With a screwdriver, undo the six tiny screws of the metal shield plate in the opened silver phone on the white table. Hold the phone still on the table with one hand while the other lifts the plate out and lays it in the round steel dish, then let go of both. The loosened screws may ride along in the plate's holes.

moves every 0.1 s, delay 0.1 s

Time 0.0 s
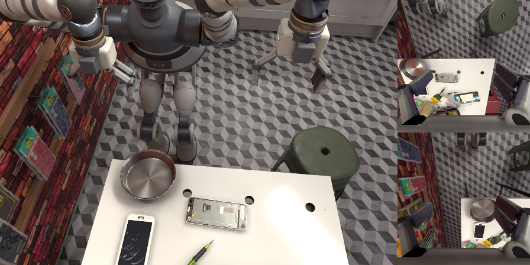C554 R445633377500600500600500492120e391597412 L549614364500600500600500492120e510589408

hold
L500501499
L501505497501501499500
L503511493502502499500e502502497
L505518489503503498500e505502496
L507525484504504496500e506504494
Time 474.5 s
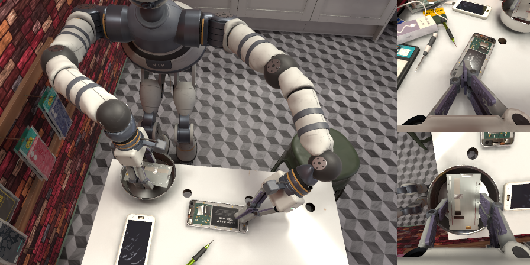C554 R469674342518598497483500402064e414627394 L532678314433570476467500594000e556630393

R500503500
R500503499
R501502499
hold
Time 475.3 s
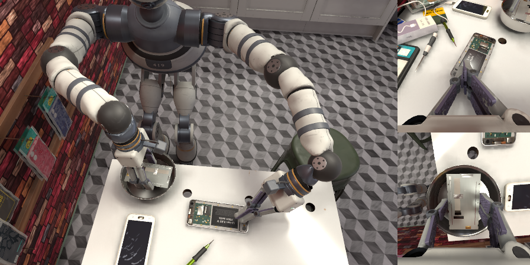C554 R469675342518598497483500402064e413627394 L532678314433570476467500594000e556630393

R501502500501500500510 L501504499
hold
L501505499
hold
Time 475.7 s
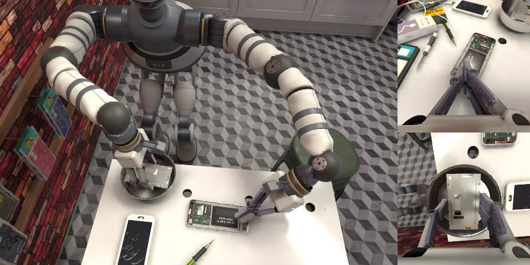C554 R468675342519598497483501402064e413627393 L532678313433570477467500594000e556630392

hold
R500500499
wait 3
R500497499 L500503500
R500492499 L500501500
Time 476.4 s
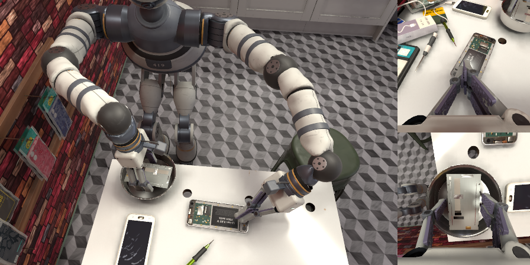C554 R469676342518598498483501402074e413627393 L532678313433570477467500594000e556631392

R500485500 L500499500
R499479501 L500496500
R495473505 L500493501
R488469511 L500491502
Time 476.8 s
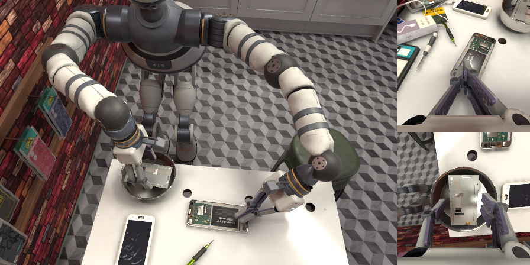C554 R468670342518598498483501402074e414625394 L532677313433571477467500594000e556630393

R481466517 L501485505
R477467520 L503478508500500500540
R480474518 L504472514500500500540
R486483513 L505468519500500500540
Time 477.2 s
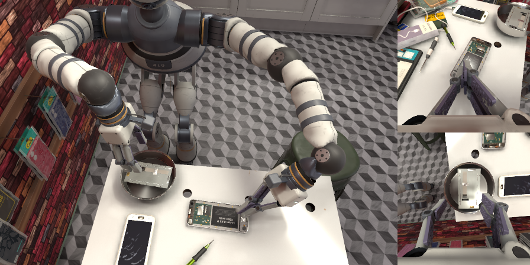C554 R462657348518598497483500402074e406617397 L532671315433571477467500594000e558625395

R493492507 L506467522500500500540
L506469523501501500540
L504476518501501500540
R500500500 L502484512501500500540
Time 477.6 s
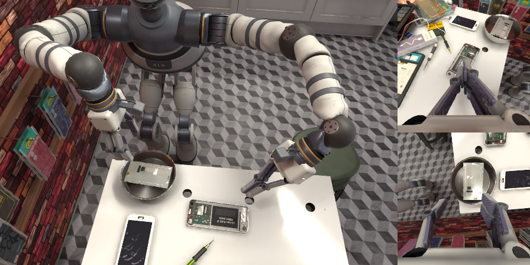C554 R458652352518598497483501402074e401615398 L534658324433571476467501594000e565614404

L501492506500500500540
L501497503500501500540
L500500500500501500540
L500501500501500500540
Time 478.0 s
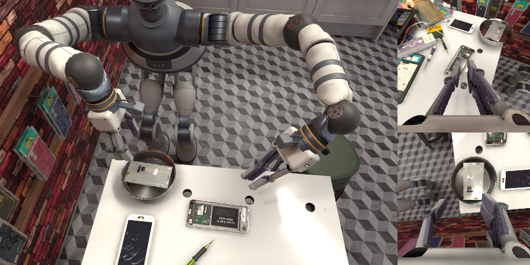C554 R458652352518598498483501402074e401615398 L535654327433571476467501594027e567611408

L500500500501500500524
L500500500
hold
hold
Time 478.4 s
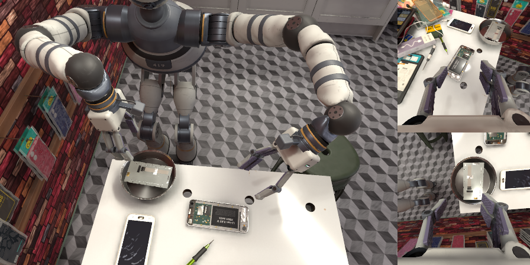C554 R458652352518598498483501402074e401615398 L535654327433571477467500594070e566611407

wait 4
L500500501
hold
hold
hold
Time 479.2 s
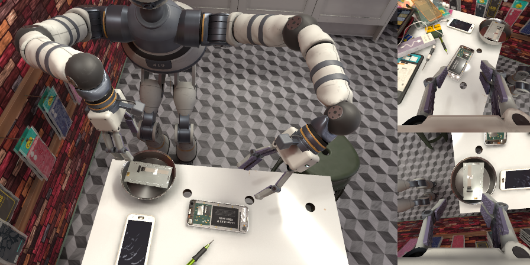C554 R458652352518598498483501402074e401615398 L535654327433571477467500594070e566611408

hold
hold
hold
hold
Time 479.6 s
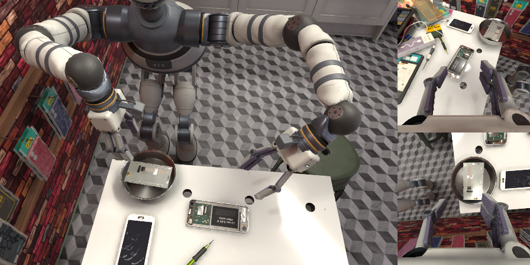C554 R458652352518598498483501402074e401615398 L535654327433571477467500594070e566611408

hold
hold
hold
hold
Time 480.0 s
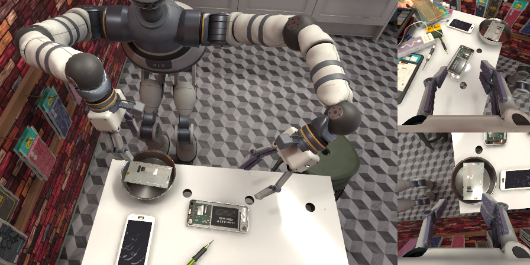C554 R458652352518598498483501402074e401615398 L535654327433571477467500594070e566611408

done
